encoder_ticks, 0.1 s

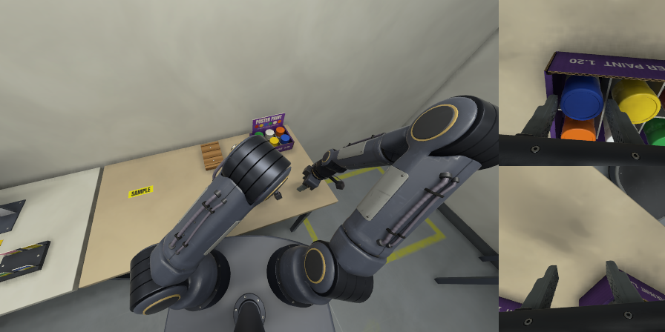R joints 9 29 -10 119 1 22 -76, 407 -257 118, 15 22 -96, -82 57 1, 59. L joints -64 68 -30 98 2 26 60, 425 -80 84, 26 7 -96, -27 96 0, 59. Torso joints 585. Base. Head -1 55. Camera 45 -4 788, 57 -1 -82, -2 -100 0
2154,2375,1937,3406,2062,2298,1188,59,1325,2819,1703,3162,2069,2343,2731,59,585,0,0,2048,2032,2675

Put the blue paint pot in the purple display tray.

2153,2374,1937,3407,2062,2298,1189,59,1317,2769,1690,3185,2059,2367,2719,80,585,0,0,2048,2032,2675
